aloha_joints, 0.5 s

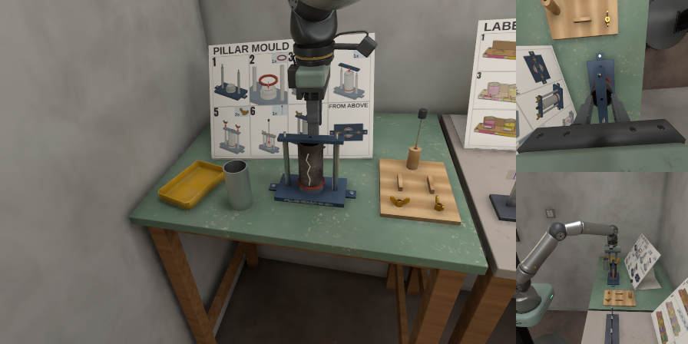R joints -15 38 25 72 -16 73 -52, 570 302 170, 0 0 -100, -100 -2 0, 33. Torso joints 437. Camera 8 213 460, 77 30 -57, 29 -95 -11
[-0.266, 0.671, 0.428, 1.252, -0.276, 1.276, -0.900, 0.30, 0.437]

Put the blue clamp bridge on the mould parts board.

[-0.287, 0.708, 0.419, 1.255, -0.287, 1.237, -0.873, 0.30, 0.437]
